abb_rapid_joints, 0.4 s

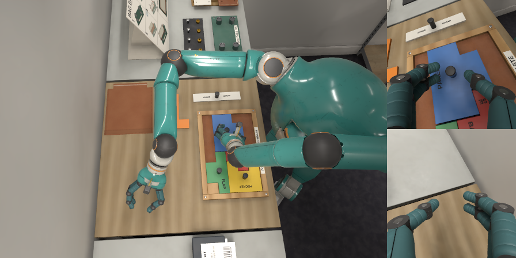R joints 82 76 -59 100 -118 53 -66, 664 -271 152, 69 15 -70, 41 -88 22, 41, tips 0 -30 145, 12 28 146, -12 28 146. L joints 148 -3 -130 91 -128 -38 -62, 224 -248 55, -52 -49 -70, -48 84 -23, 40, tips 0 30 145, 12 -27 147, -12 -27 146. Torso joints 436. Base. Camera 701 -30 1158, -32 -27 -91, -67 74 2
T_ROB_R: MoveAbsJ [82.4,75.6,-59.0,100.4,-118.0,52.5,-66.4], vmax, fine, tool0;
T_ROB_R: g_MoveTo 40.5;
T_ROB_R: Set_thumb [0.0,-29.8,144.9];
T_ROB_R: Set_index [11.5,27.6,146.3];
T_ROB_R: Set_middle [-11.5,28.1,146.3];
T_ROB_L: MoveAbsJ [147.7,-3.1,-130.2,90.9,-128.4,-38.5,-62.2], vmax, fine, tool0;
T_ROB_L: g_MoveTo 40.1;
T_ROB_L: Set_thumb [0.0,29.9,145.5];
T_ROB_L: Set_index [11.5,-27.2,147.0];
T_ROB_L: Set_middle [-11.5,-27.4,146.4];
Set_torso [435.9];
Set_base [0.0,0.0,0.0];

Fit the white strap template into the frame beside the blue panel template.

T_ROB_R: g_MoveTo 40.6;
T_ROB_R: Set_thumb [0.0,-29.6,144.9];
T_ROB_R: Set_index [11.5,27.6,146.2];
T_ROB_R: Set_middle [-11.5,27.8,146.2];
T_ROB_L: MoveAbsJ [151.1,3.1,-130.6,93.4,-132.9,-42.4,-58.4], vmax, fine, tool0;
T_ROB_L: g_MoveTo 40.4;
T_ROB_L: Set_thumb [0.0,29.4,145.5];
T_ROB_L: Set_index [11.5,-28.1,147.0];
T_ROB_L: Set_middle [-11.5,-28.4,146.4];
